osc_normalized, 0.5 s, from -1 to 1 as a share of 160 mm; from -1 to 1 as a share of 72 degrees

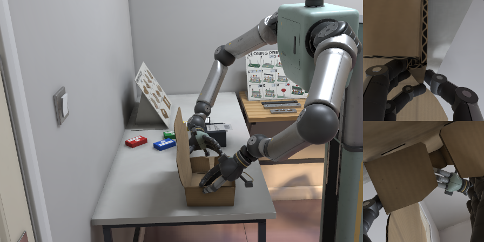R 449 -58 877, 4 97 -22, -93 11 34, 119, tips 0 -63 141, 23 73 147, 0 73 147, -23 74 146. L 470 178 870, 73 -15 -67, 23 97 4, 17, tips 0 8 143, 23 -16 149, 0 -27 147, -23 -1 142. Base. Camera 657 1471 1598, -8 -94 -34, -99 11 -6

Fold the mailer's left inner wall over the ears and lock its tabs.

[0.000, 0.000, 0.000, 0.000, 0.000, 0.000, -0.90, 0.000, -0.012, -0.013, 0.000, 0.000, 0.000, 0.000, 0.000, 0.000, 0.000, 0.000, 0.000, 0.001, -0.004, -0.022, 0.000, 0.000, 0.000, 0.97, 0.000, 0.000, 0.000, 0.000, 0.000, 0.000, 0.000, 0.000, 0.000, 0.000, 0.000, 0.000, 0.000, 0.000, 0.000]
